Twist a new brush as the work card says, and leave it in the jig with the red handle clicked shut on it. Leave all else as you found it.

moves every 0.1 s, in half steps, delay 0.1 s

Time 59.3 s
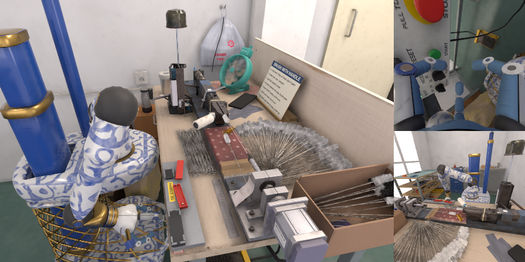C531 R464667387573559535432568526052t500466635i529517635m471517635e454558379

R498496501
R492478498499500503500
R485458498498498504500
R479436497496496505500
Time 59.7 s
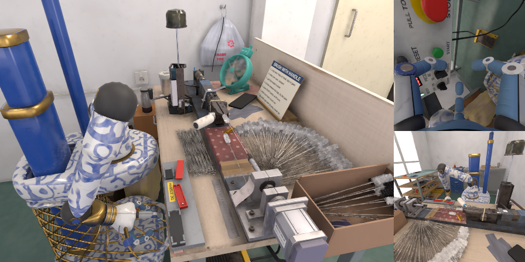C531 R463663386572560535431568526051t500466635i529517635m471517635e453555380

R476418496497496507500
R482408502497494511500
R492406505499492513500
R502404511499490513500e489416596
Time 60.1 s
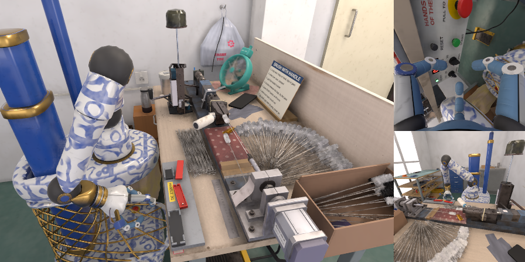C531 R458648386567565535427564522051t500466635i529517635m471517635e451539391

R511404514499490513500e481422606
R519408523499490513500e465428609
R526416531500490512500
R536428543501490509500
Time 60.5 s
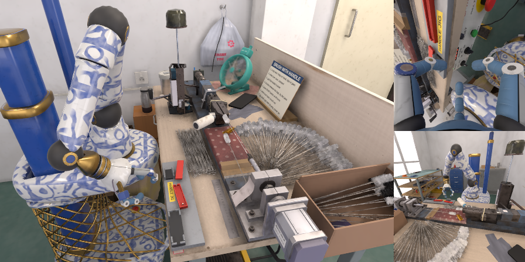C531 R460625391557573538418556515051t500466635i529517635m471517635e445520415

R544440555501490509500
R549452564503490508500
R555456569504490507500
R556458571503492508500
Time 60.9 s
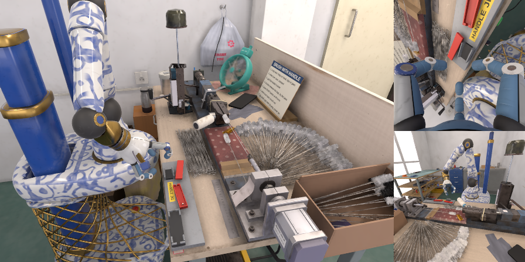C531 R470613403548577542413549508051t500466635i529517635m471517635e427511434

R555460572501492506500
R556468574505492504500
R554480575507492503500
R549498575506494501500
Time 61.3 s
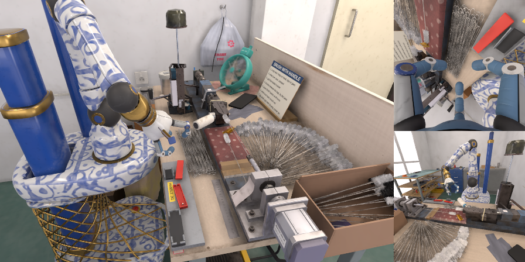C531 R482605419541579546411545503051t500466635i529517635m471517635e411510439

R545510576506496499500
R539514565508498497500
R530512547505498497500
R516508525503498498500
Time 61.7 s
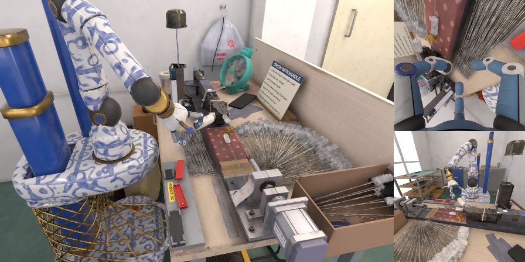C531 R491607435540577551411545502051t500466635i529517635m471517635e412510440

hold
R500500500
hold
R503500501
R514500515
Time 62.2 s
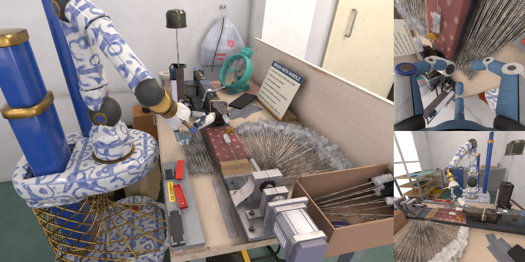C531 R493608437540576552411545502051t500466635i529517635m471517635e414510440

R528502530
R532502536
R533500538
R528494534497500499500
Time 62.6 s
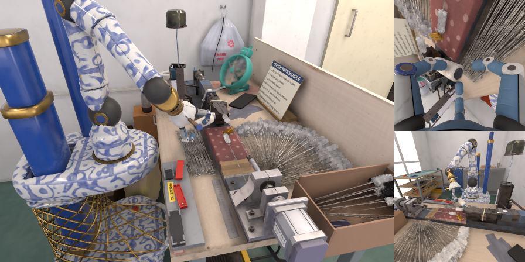C531 R498608442539576551411545502051t500466635i529517635m471517635e416510440

R520486528493500500500
R506476520487498499500
R498470515483496499500
R494468518480496498500i493496498
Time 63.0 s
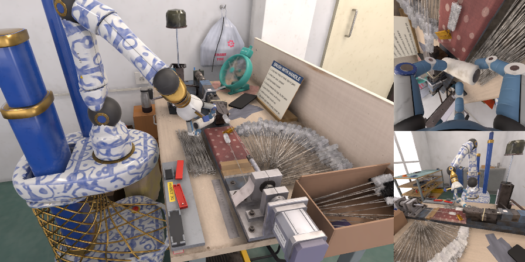C531 R502606448539579547411545498056t500466635i535521637m471517635e414510440

R494468520480496498500i490495497
R493472523480496498500i490495497
R494478520480498498500i498499499
R493480523481498500500
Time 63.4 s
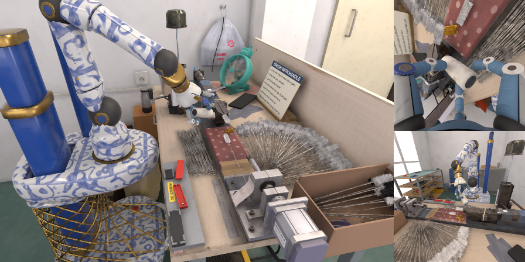C531 R501599452539585536412545488051t500466635i529517635m471517635e404511441

R493482526481498500500i499500500
R492486524482498502500i496499499
R492490521485498502500
R494496520488498503500i493500498
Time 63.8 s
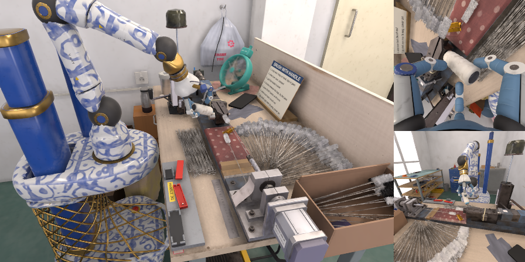C531 R500596456539589523412544481054t500466635i534517636m471517635e398512443

R493496519488498503500i492500498
R494498518488498503500i491501498
R494498518490498504500i491501498
R494498518490498504500i490501498
